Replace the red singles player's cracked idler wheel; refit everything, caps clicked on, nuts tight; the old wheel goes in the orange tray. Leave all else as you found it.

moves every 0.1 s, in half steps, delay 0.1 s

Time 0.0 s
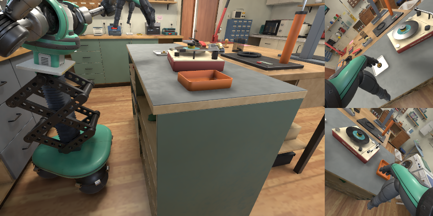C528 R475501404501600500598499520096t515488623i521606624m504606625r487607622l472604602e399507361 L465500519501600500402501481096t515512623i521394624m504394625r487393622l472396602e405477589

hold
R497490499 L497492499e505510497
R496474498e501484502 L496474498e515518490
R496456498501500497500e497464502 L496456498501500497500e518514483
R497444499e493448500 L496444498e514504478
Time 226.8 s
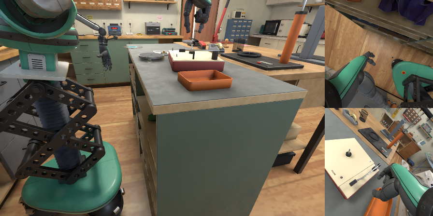C528 R530504425500600500591500541022t515521625i515572626m507544574r490540566l479539559e472474339 L395570543480569431481428433096t515537606i521371607m504394625r487369604l469375583e329474542

Re512538507 L500538500e513522498
Re512536507 L500540500e513522498
R500494500e513534508 L498542501e516524499
R498496501e514536510 L500544500e518526498
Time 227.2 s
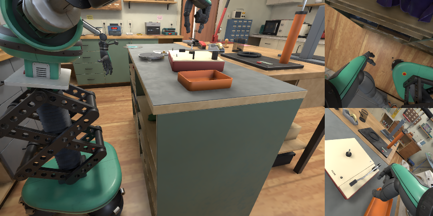C528 R530504425500600500591500541022t515521625i515572626m507544574r490540566l479539559e475483340 L395579543480569431481428433096t515537606i521371607m504394625r487369604l469375583e332480541

Re515540511 L500544500e518526498
R500498500500500500500e515538511 L500546500e519526499
Re515534511 L500542500e519524499
Re515532511 L499538498e517522496
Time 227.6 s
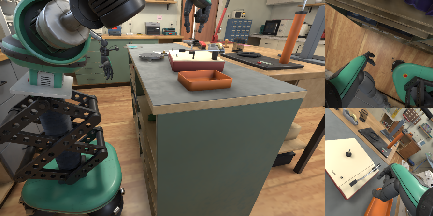C528 R530504425500600500591500541022t515521625i515572626m507544574r490540566l479539559e478491342 L395589543480569431481428433096t515537606i521371607m504394625r487369604l469375583e336485541

Re516534513 L497536499e517522493
Re517534515 L500538500e517524493
Re516534516 L500538500e519524492
R501498502e517534518 L501536502e518524490
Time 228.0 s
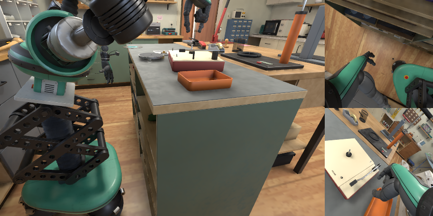C528 R530504425500600500591500541022t515521625i515572626m507544574r490540566l479539559e481499345 L395597543480569431481428433096t515537606i521371607m504394625r487369604l469375583e340490540

Re518536519 L500536500e519524489
R500500500e518536519 L500534500e517524486
Re518536519 L500530500e516524482
Re516532520 L500526500e514522481
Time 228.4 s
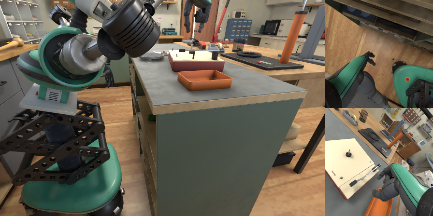C528 R530504425500600500591500541022t515521625i515572626m507544574r490540566l479539559e484504348 L395604543480569431481428433096t515537606i521371607m504394625r487369604l469375583e343493538

Re514524517 L500522500e513518487
R500498500e509518513 L500518500e510514490
R500500500e507512510 L497514499e508510494
Re506512505 L499512498e508508497
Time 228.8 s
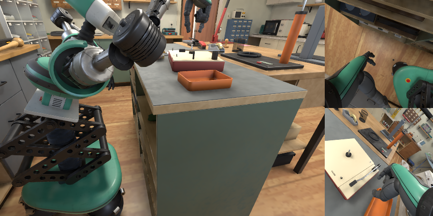C528 R530504425500600500591500541022t515521625i515572626m507544574r490540566l479539559e488510352 L395609543480569431481428433096t515537606i521371607m504394625r487369604l469375583e346498534

L500506500e506502498
hold
hold
Lt497499501m500502500l496501501
